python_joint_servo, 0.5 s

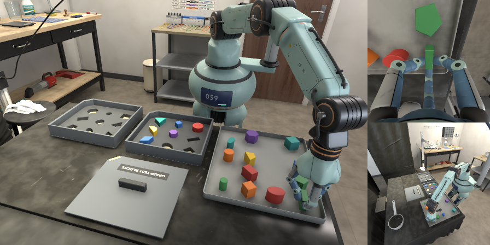R joints -28 64 49 -5 59 -30, 574 328 797, 1 0 -100, 49 87 0, 15, tips 0 -15 146, 14 8 146, -13 7 146. Torso joints 265. Base. Camera 1091 143 1280, -83 -23 -51, -29 96 3
arm.servo_j([-0.497, 1.122, 0.852, -0.084, 1.034, -0.525])
arm.gripper.move(0.015)
arm.move_thumb(0.000, -0.015, 0.146)
arm.move_index(0.014, 0.008, 0.146)
arm.move_middle(-0.013, 0.007, 0.146)
torso.move(0.265)
base.move(0.000, 0.000, 0.000)

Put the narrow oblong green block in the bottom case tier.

arm.servo_j([-0.477, 0.955, 1.063, -0.084, 0.988, -0.458])
arm.gripper.move(0.000)
arm.move_thumb(0.000, -0.009, 0.143)
arm.move_index(0.005, 0.003, 0.141)
arm.move_middle(-0.004, 0.003, 0.141)
